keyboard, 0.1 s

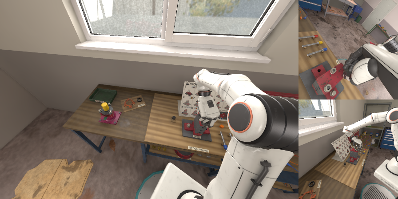R 368 587 356, 1 100 0, 26 0 -96, 6, tips 22 54 176, 34 79 177, 9 83 178, -14 59 81, -31 59 73. Base. Camera 807, 0 73 68, 100 0 0

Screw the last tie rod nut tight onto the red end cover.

> d1 e12 x6
